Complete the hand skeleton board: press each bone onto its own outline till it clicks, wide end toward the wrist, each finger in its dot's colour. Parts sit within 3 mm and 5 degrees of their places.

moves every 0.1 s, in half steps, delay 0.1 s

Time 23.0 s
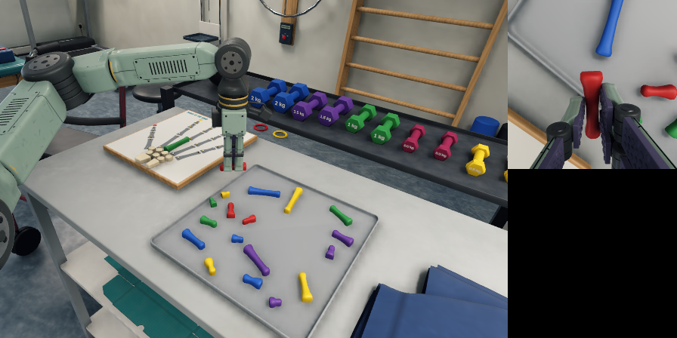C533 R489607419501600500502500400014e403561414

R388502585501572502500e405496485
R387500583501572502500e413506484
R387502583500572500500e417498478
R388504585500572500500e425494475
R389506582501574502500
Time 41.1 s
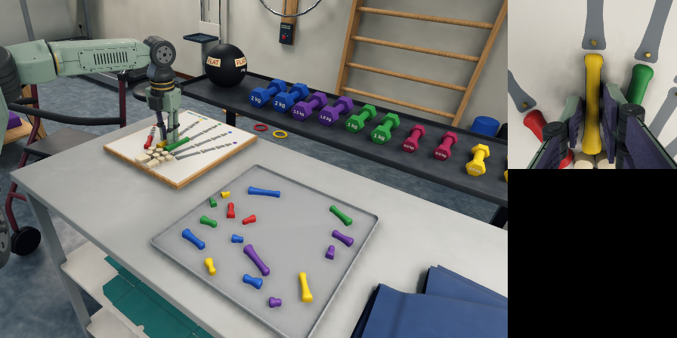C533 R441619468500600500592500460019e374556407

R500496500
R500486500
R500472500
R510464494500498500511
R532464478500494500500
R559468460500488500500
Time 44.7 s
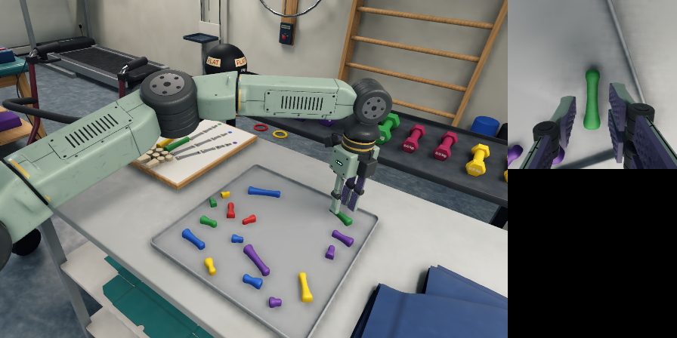C533 R556618395500600500586500552030e465559389

R500522500
R500514500
hold
hold
hold
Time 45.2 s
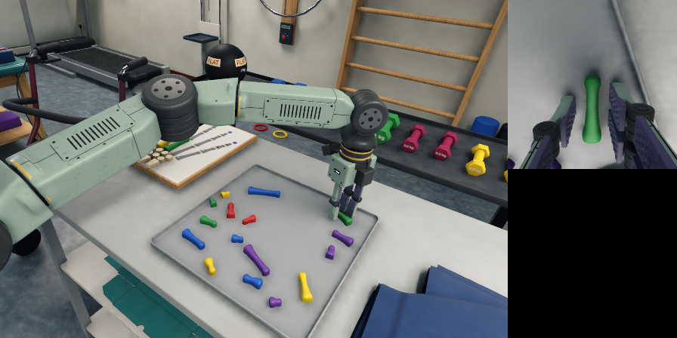C533 R556623395500600500586500552030e465562390

R500500500500500500470
hold
hold
hold
hold
hold
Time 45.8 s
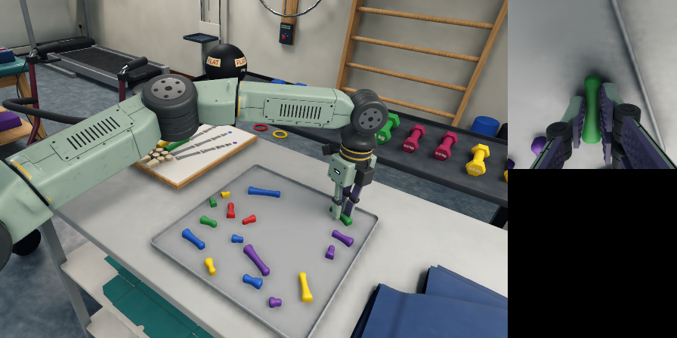C533 R556623395500600500586500552014e465562390

hold
hold
R500494500
R500482500
R502468499
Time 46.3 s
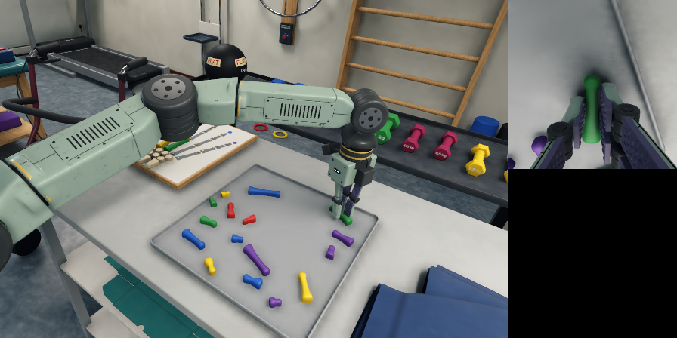C533 R556622395500600500586500552013e465562390

R500460500
R500460500
R500468500
R500482500
R500492500
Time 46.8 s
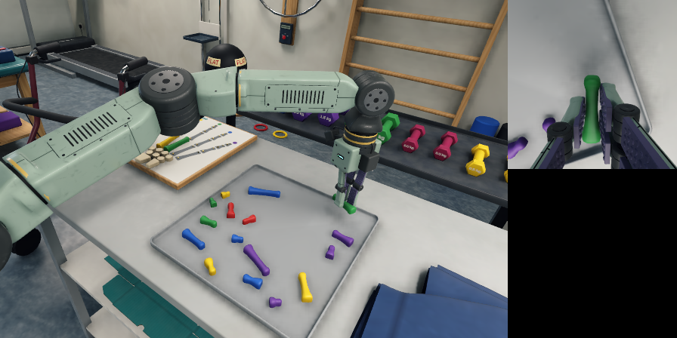C533 R556613395500600500586500552013e466558388

hold
hold
hold
R486492512500506500500
R470482527500514500500
R450478547500522500500
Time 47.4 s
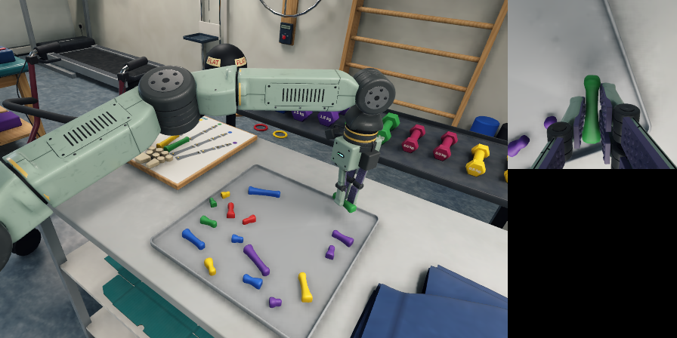C533 R555612395500600500586500550013e465557389

R435482562500528500500
R418488575500530500500
R407488584501532502500
R402492588499532503500
R401494591499532503500
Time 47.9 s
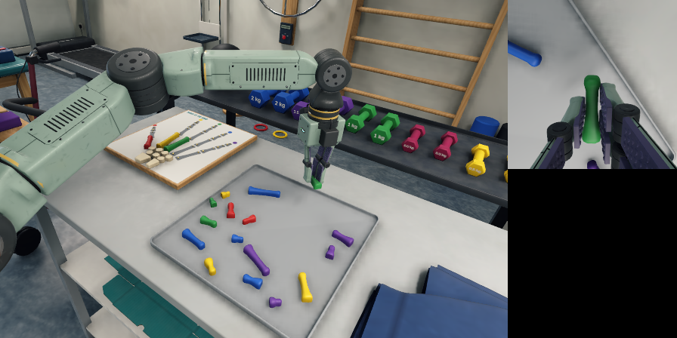C533 R537608412501600501596499528013e447553400

R404498587498530501500
R402498588500530500500
R403498590501532502500
R403500590501532502500
R403502590501530502500
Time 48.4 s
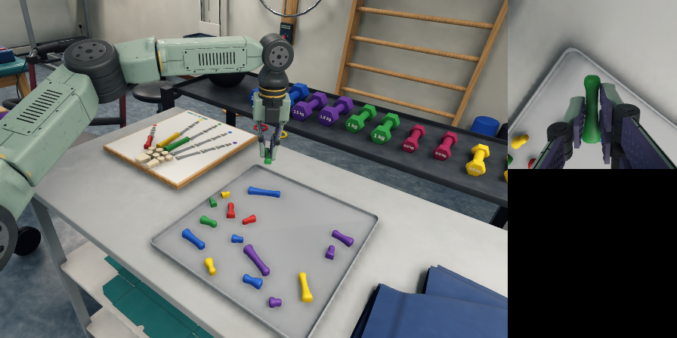C533 R511607435500600500600500500013e424553409

R401502591500530500500
R404502587500530500500
R401504591501532502500
R402508588501532502500
R402510588500532500500
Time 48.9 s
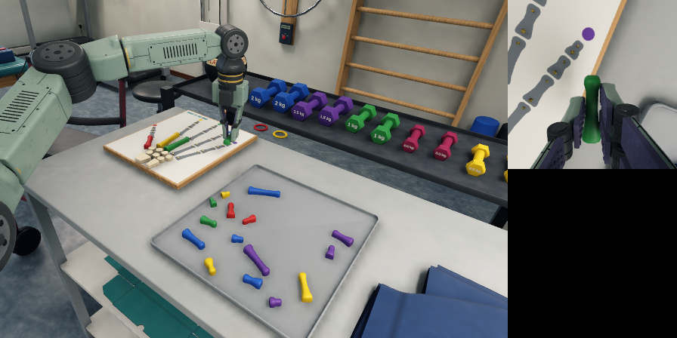C533 R486607458500600500596500473013e408555412

R412512580500532500500
R423514571501530502500
R442516554501526502500
R458516539503520501500
R477512523503514501500
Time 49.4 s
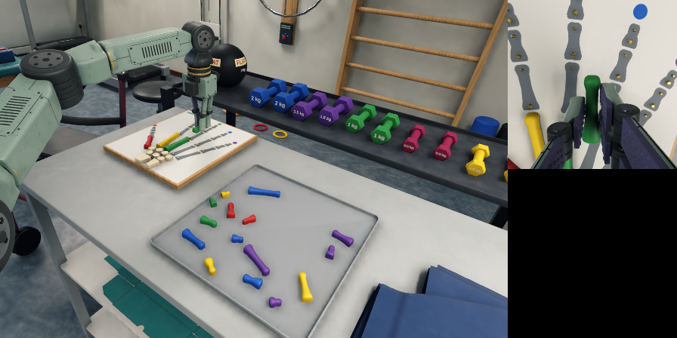C533 R464611477500600499585499448013e401560414

R489510511500508500500
R499506503500504500500
hold
hold
hold
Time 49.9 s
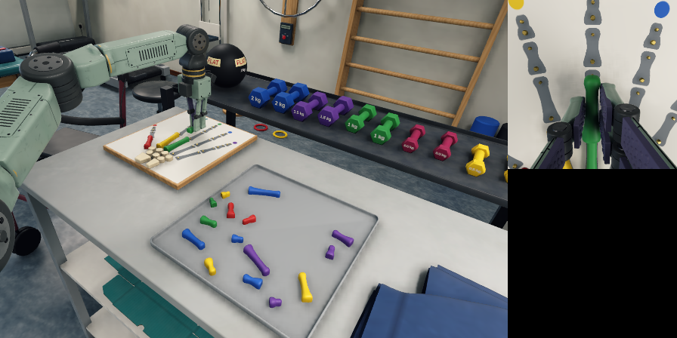C533 R461613480500600500581500442013e400561414

R500508500
R499516498
R499520498
R500516500
R501514502
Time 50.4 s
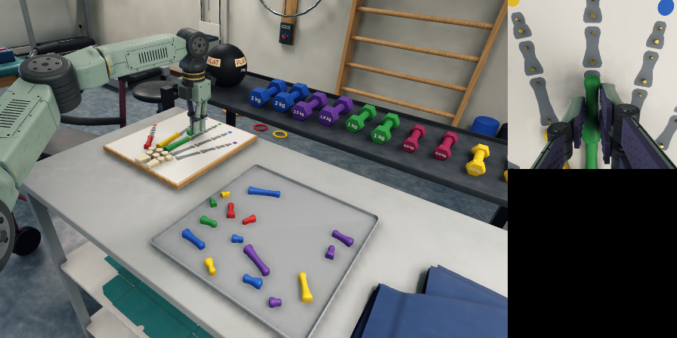C533 R461615480500600500581500442013e399562414

R500512500
R500510500
R500506500
R500504500
R500504500
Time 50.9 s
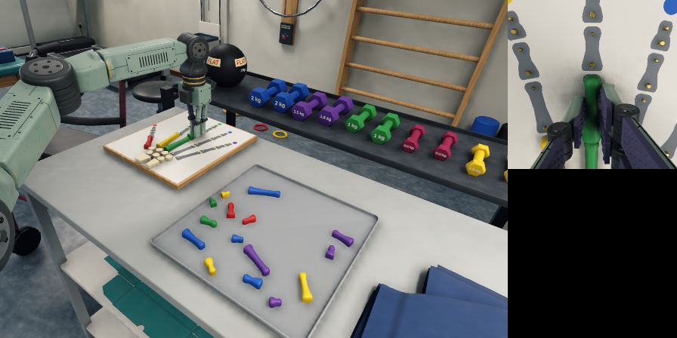C533 R461618480500600500581500442013e399564414

hold
hold
hold
R500510500
R500518500
R500524500
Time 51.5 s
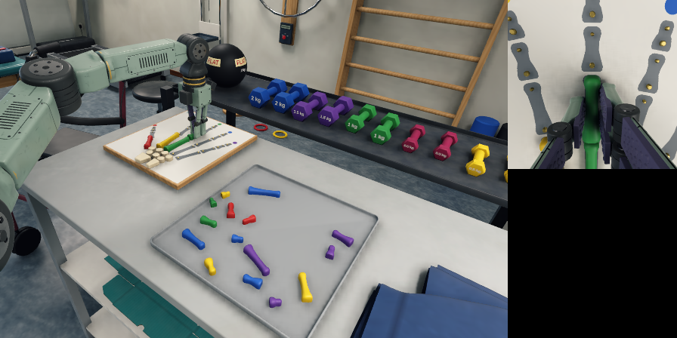C533 R461619480500600500581500442013e399564414

R500528500
R500528500
R500526500
R500516500
R500506500
R500504500
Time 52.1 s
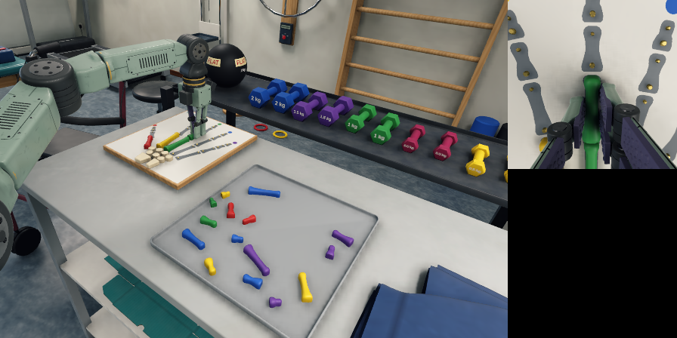C533 R461619480500600500581500442013e399564415

hold
hold
R500504500500500500510
R500504500500500500506
hold
hold
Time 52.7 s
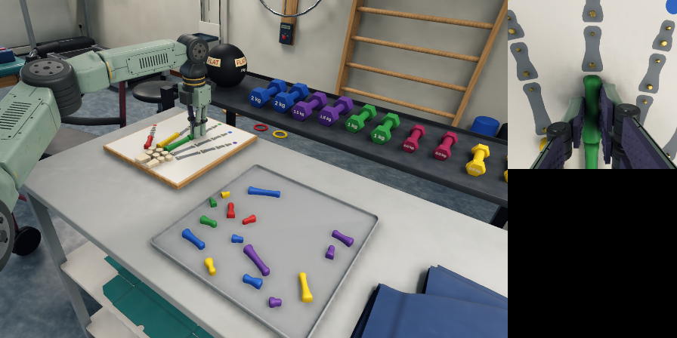C533 R461619480500600500581500442016e399564415

R500500500
R500494500
R500482500
R500468500
R505456491500498500511
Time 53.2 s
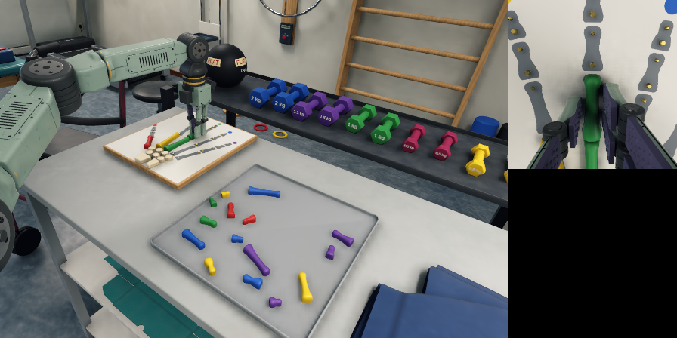C533 R461617480500600500581500442019e399563414

R512448476500494500500
R526452448500492500500
R541474416500488500500
R553492394500486500500
R558500383500484500500
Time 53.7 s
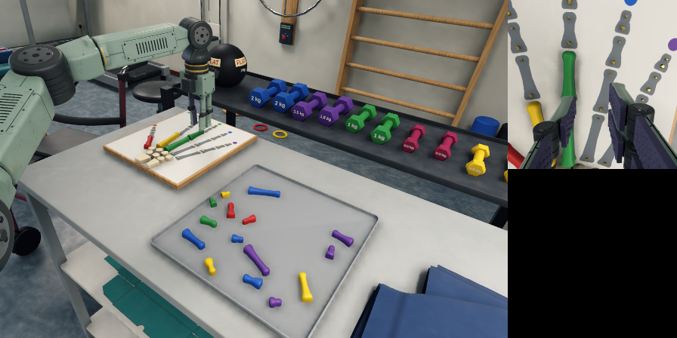C533 R466607470500600500585500447030e397557412

R554500385498484501500
R558500383497484499500
R558500383497484499500e512488497
R560500382497484499500e521488498
R559500385498484501500e532486498
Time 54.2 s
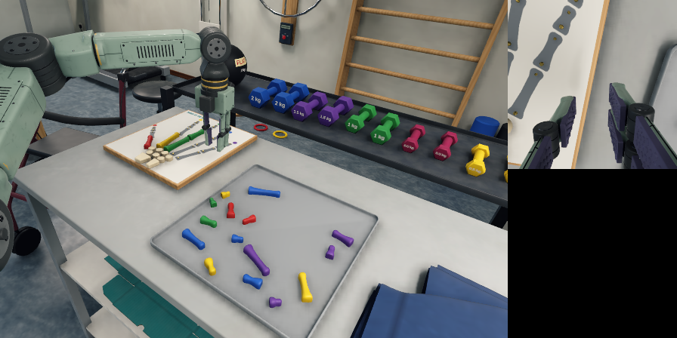C533 R481607440500600501591500459030e395552411

R559500385498484501500e536506504
R558500383499484498500e542514507
R557502386499484498500
R557500386498486501500
R557500386498486501500e568500496
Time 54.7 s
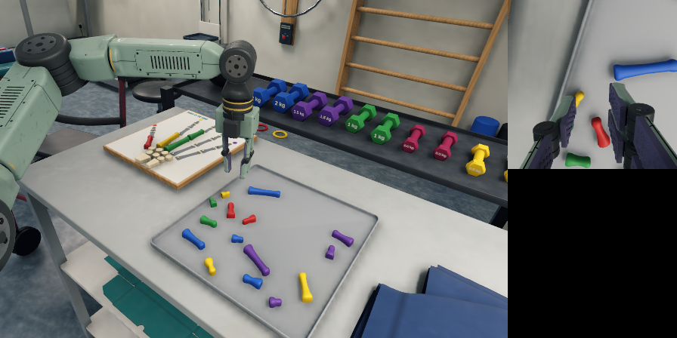C533 R496607410500600501596500473030e406551411

R557500386497484499500e573516498
R556500384499484498500e579510491
R555500387500484500500
R556500384500484500500
R557500386498484501500e592506471
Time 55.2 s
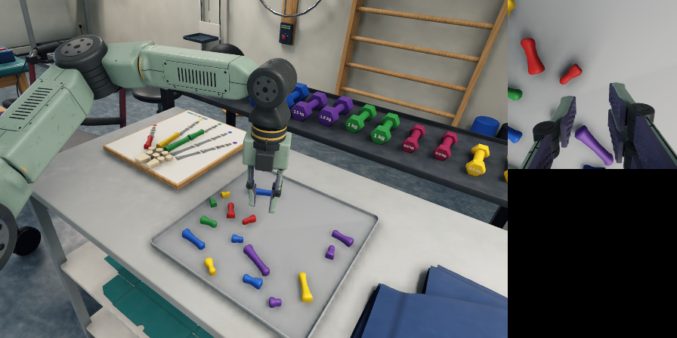C533 R511607380500600501599500486030e425550408

R559500385497486499500e596520469
R555504391499486498500e589514463
R545510406499484498500
R536520425499486498500
R522532454500488500500
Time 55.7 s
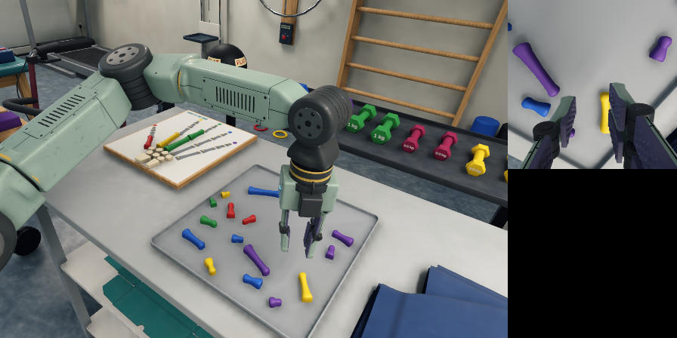C533 R525608352500600500600500500030e448552399

R512536478500492500500
R505526491499494498500
R501512497
hold
hold
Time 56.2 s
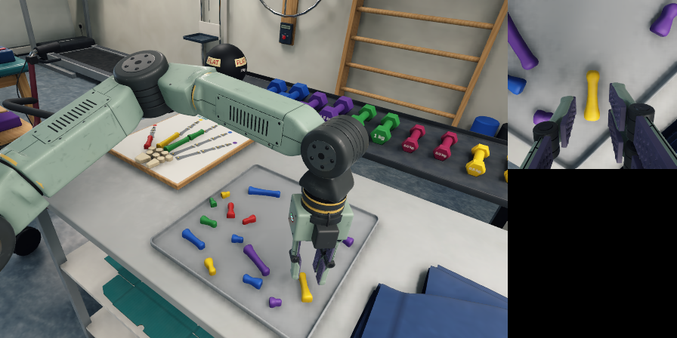C533 R528614345500600501600500507030e454553396

R501516502
R501532502
R501538502498502501500
R500532500
R500522500500500500500
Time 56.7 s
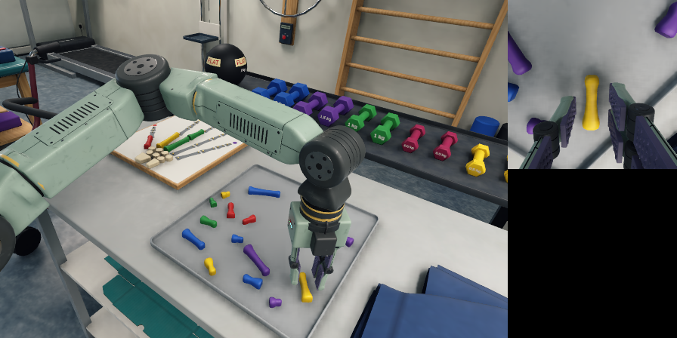C533 R528619345500600500600500507030e454556397

R500512500
R500506500
hold
hold
R500500500500500500470
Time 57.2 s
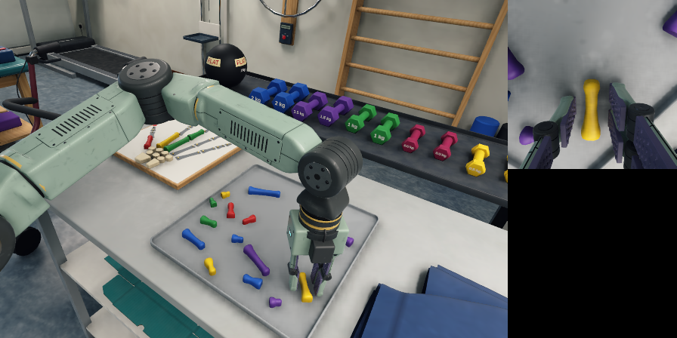C533 R528623345500600500600500507030e454557397

hold
hold
hold
hold
hold
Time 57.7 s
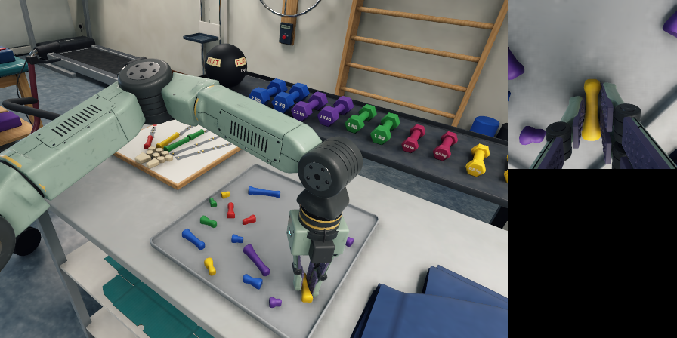C533 R528623345500600500600500507014e454557397

hold
hold
R500494500
R500482500
R500470500
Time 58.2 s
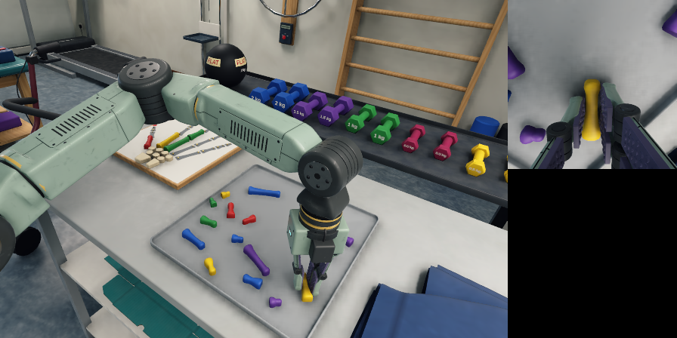C533 R528622345500600500600500507014e454557397

R498460501
R500460500
R500468500
R500482500
hold
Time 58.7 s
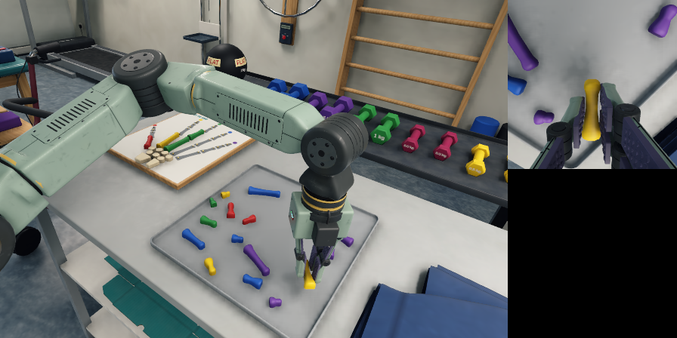C533 R528613345500600500600500507014e453553396

hold
hold
R495482509500502500500
R488468522500504500500
R474468547500508500500
R461482572500510500500e442504537
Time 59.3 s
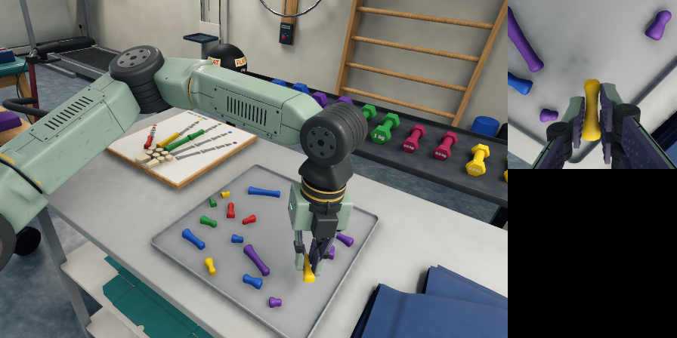C533 R527609347500600500600500505014e452551397

R450492594500510500500e424512546
R441498609500510500500
R437500615501510502500
R438500617501510502500
R437500615501510502500
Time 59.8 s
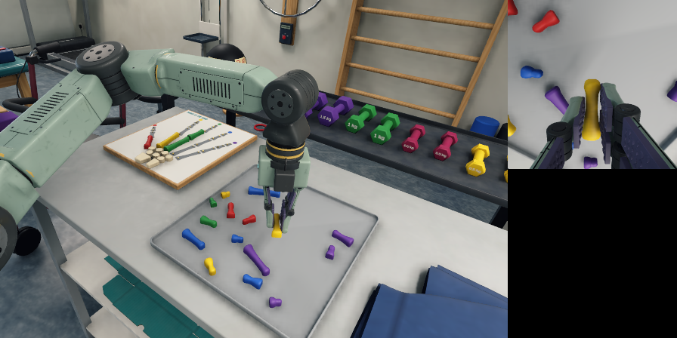C533 R514607371501600500600499496014e431553408

R437502615501510502500
R438500612500508500500e421522518
R441500613500508500500
R439500614501510502500
R437500615501510502500
